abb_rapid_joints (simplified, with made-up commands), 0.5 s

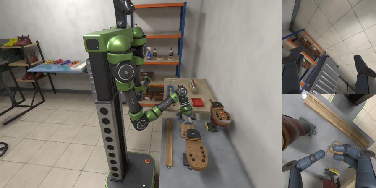R joints -32 6 113 -40 -109 -115, 453 -58 980, -4 3 -100, -65 76 4, 17, tips 0 -18 129, 12 17 130, -12 16 130. L joints 79 -14 117 -28 -108 -33, 83 564 885, -2 48 -88, -70 -63 -33, 126, tips 0 75 145, 12 -74 147, -12 -74 147. Torso joints 698. Base. Camera 306 -954 1703, -16 86 -48, 99 16 -3
T_ROB_R: MoveAbsJ [-32.1,6.0,113.3,-39.6,-108.6,-115.1], v10, fine, tool0;
T_ROB_R: g_MoveTo 16.9;
T_ROB_R: Set_thumb [0.0,-17.6,129.2];
T_ROB_R: Set_index [11.5,16.5,130.3];
T_ROB_R: Set_middle [-11.5,16.3,130.1];
T_ROB_L: MoveAbsJ [78.9,-14.4,116.8,-27.9,-108.4,-33.4], v10, fine, tool0;
T_ROB_L: g_MoveTo 126.1;
T_ROB_L: Set_thumb [0.0,75.2,145.4];
T_ROB_L: Set_index [11.5,-74.1,146.5];
T_ROB_L: Set_middle [-11.5,-74.1,146.5];
Set_torso [698.4];
Set_base [0.0,0.0,0.0];

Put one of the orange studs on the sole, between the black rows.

T_ROB_R: MoveAbsJ [-38.8,15.3,83.2,-39.6,-98.7,-92.9], v300, fine, tool0;
T_ROB_R: Set_thumb [0.0,-17.2,129.8];
T_ROB_R: Set_index [11.5,17.1,130.4];
T_ROB_R: Set_middle [-11.5,16.6,130.0];
T_ROB_L: MoveAbsJ [79.0,-14.4,116.8,-27.9,-108.4,-33.4], v10, fine, tool0;
Set_base [-0.1,0.0,0.0];
